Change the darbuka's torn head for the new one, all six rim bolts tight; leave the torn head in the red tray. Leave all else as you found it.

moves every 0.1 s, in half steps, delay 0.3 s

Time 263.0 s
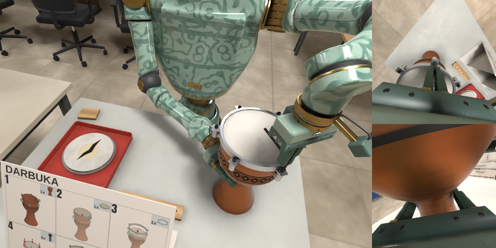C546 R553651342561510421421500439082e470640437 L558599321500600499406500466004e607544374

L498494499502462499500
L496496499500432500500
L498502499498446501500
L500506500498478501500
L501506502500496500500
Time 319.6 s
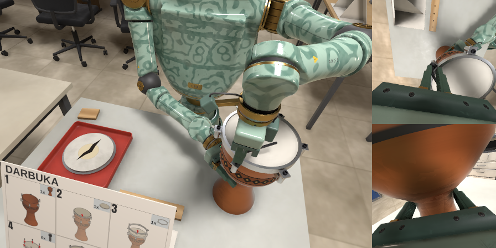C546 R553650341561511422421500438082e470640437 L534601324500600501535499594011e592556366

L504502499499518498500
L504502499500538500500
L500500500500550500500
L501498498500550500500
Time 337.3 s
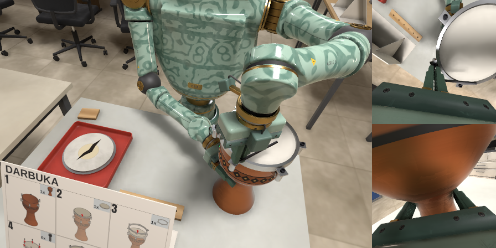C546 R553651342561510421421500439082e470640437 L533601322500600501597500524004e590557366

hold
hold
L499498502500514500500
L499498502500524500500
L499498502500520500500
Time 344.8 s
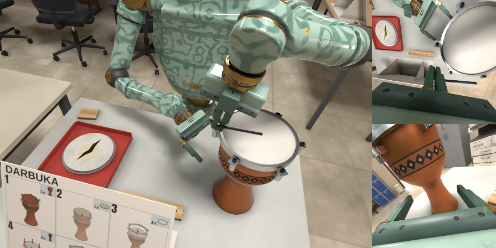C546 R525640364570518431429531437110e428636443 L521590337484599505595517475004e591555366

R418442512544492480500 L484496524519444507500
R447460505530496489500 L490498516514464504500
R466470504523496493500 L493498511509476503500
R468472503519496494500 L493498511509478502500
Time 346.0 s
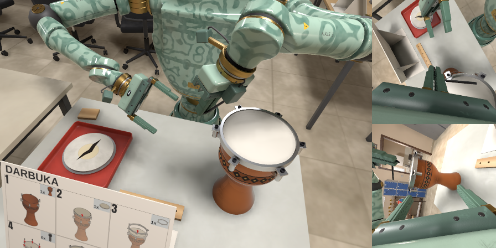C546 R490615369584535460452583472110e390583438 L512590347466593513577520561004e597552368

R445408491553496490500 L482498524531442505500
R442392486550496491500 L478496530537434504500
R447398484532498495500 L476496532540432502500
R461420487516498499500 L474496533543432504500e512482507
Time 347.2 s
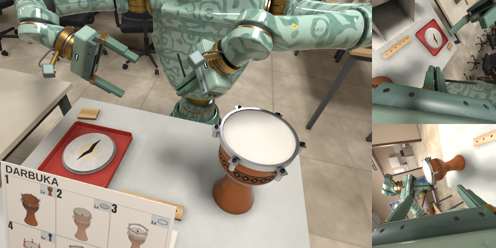C546 R471584365588542480459591510110e389572439 L499588364439576522465450579004e602545372

L478494532558446497500e505516496
L478496532560448497500e505518494
L476498532562448498500e503510497
L476500530564450497500e503516497
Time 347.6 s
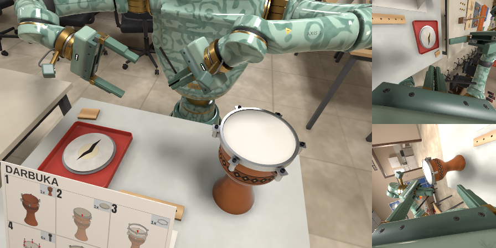C546 R471584365588542480459591510110e389572439 L494588370431568525441427533004e603547371

L478498530565454495500e498518494
L478502532565456495500e496516495
L478506530567458494500e498518494
L481510527569460494500e500524494
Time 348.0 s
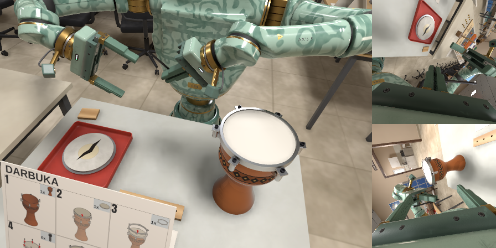C546 R471584365588542480459591510110e389572439 L490588375424559527436425483004e603549371

L484516524571460493500e498534492
L490520516565464495500e505538494
L495522510559470495500e509544495
L499518504547478496500e508536498
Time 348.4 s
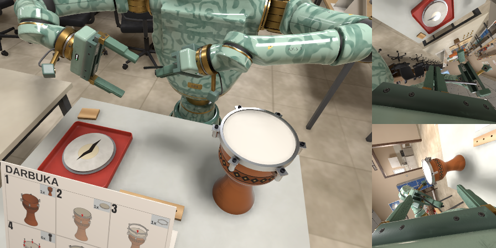C546 R471584365588542480459591510110e389572439 L485589381418549530446450433004e602553370

L501512502530488497500e506528498
L500506500515494500500e502516499
hold
hold
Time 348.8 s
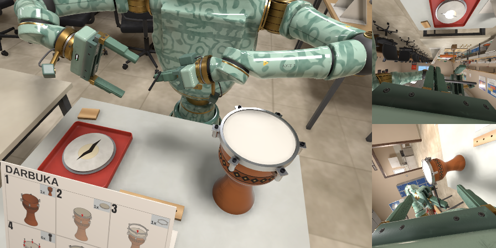C546 R471584365588542480459591510110e389572439 L484594383413540530460482410004e603561368

hold
R523510501506500521460
R546520501510498541460
R560528499509498545460
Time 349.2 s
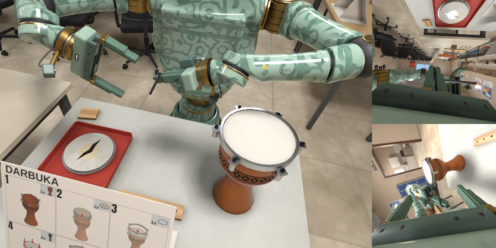C546 R471584365588542480459591510110e389572439 L484594383413538531462486409004e604563368

R557534495509500537460
R543530496506500521460
R526522496502500508483
R512512498
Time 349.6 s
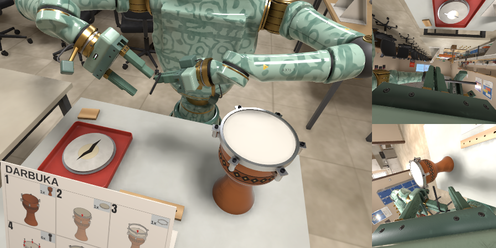C546 R480588364575564484438577514056e393566430 L484594383413538531462486409004e604563368

R504504501498500499475
hold
R501498502500500500500
hold
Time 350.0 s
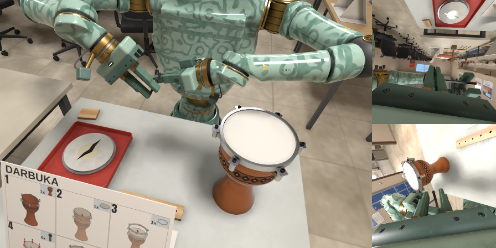C546 R485593364571569485433573516010e397564424 L484594383413538531462486409004e604563368

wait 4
R501498504
hold
hold
hold
L500502500499500498512
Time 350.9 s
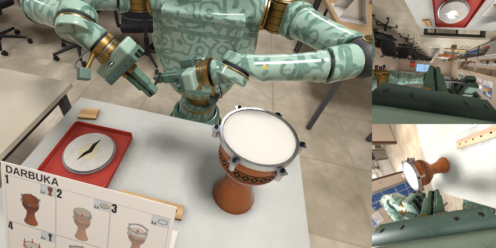C546 R485593364571569485433573515005e397564424 L484594383413538531462486409004e604563368

L502504499
hold
L503504497
L513506494
L528506488
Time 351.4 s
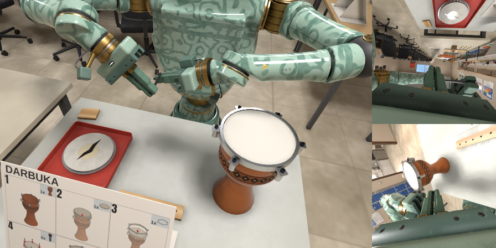C546 R485593364571569484433573515005e397564424 L484594383413539531461486409004e604563368

R501498502 L545494482
L553482482496502501500e552522522
L540480488471512509500e539528518
L523488493446524514524
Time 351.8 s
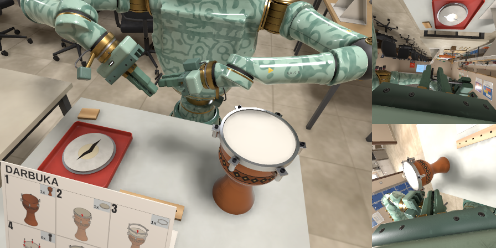C546 R485593364571568485433573515005e397564424 L490595380413539531462486409016e609565370

L511494495430532517500
L509494495426534518500
L510492497426534518500
L510492499428534517500
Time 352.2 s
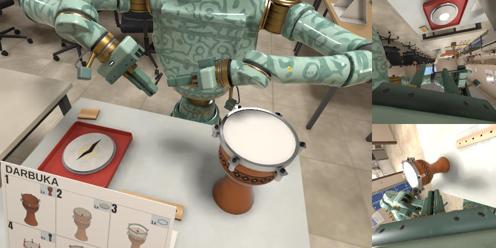C546 R485593364571568485433573515005e397564424 L496592378414541530454461420040e614569373

L508492498430536517500
L507490496429536515500
L505490496429538515500
L506490498429540515500
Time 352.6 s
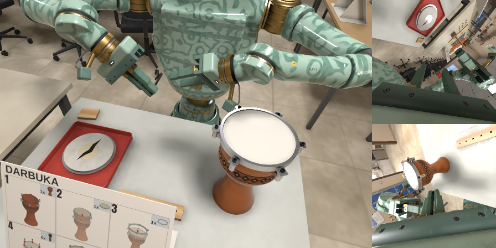C546 R485593364571568485433573515005e397564424 L498591377415545528447423465040e615573373

L504490499429540515500e495504497
L504488499431540514500
L502486499431542514500
L502488499431542514500
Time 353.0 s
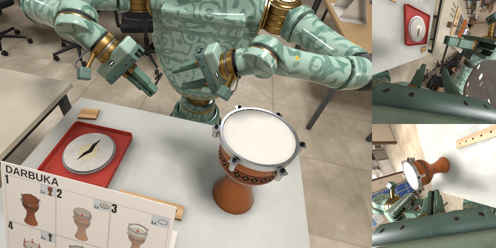C546 R485593364571568485433573515005e397564424 L499589376418550526455414523040e615575373

L502488499431542514500
L500488500433544514500
L498488501433546512500
L498490499433546512500
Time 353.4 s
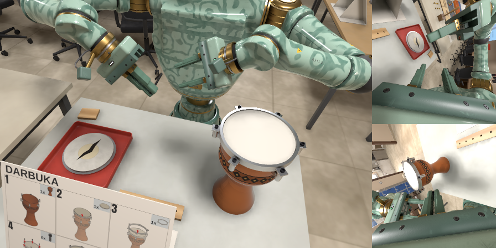C546 R485593364571568485433573515005e397564424 L500587376420555524477435572040e613576372

L498488499433546512500
L498488501434546511500
L498488501436548511500
L498490501436550511500
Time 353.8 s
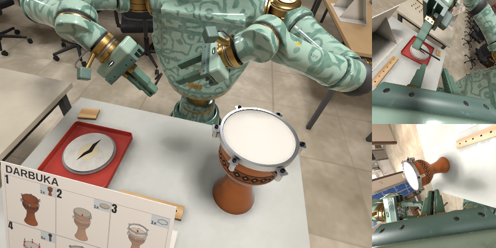C546 R485593364571568485433573515005e397564424 L499585375423559523510477597040e609578371

L496490501436550511500
L496490501436550511500
R499494498 L496488499436550511500
R496490495499502502500 L496488499436552509500
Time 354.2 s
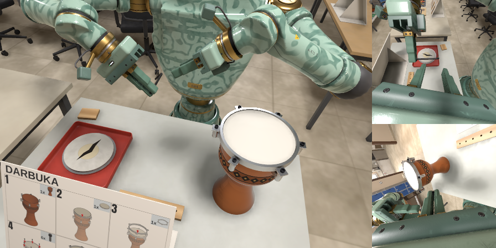C546 R485593364571568485433573515005e397564424 L499582375425563521544523587040e605579369

R496488493499502504500e502480499 L494490502438554508500
R496490493499502504500e505480496 L492490502440554508500
R498492494e503490497 L490494503440554508500
R499496498 L490498501444550508500
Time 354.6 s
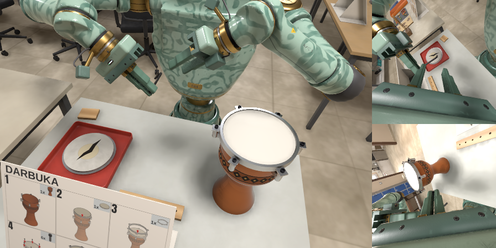C546 R484592363570569484433572516005e397563424 L498580375428567518566559546040e600580368

L484510503460536506500
L481514506478520502500
L487512506492508500500
L495504504498502501500
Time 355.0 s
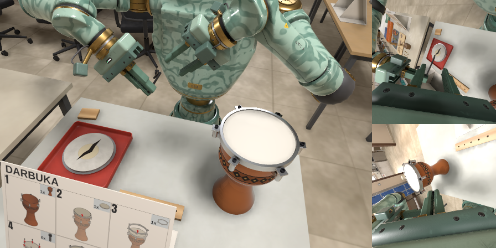C546 R484590362569570484432571516005e398561424 L496580375431570516570571493040e594582367

hold
hold
L489508505498500501485
L476520511
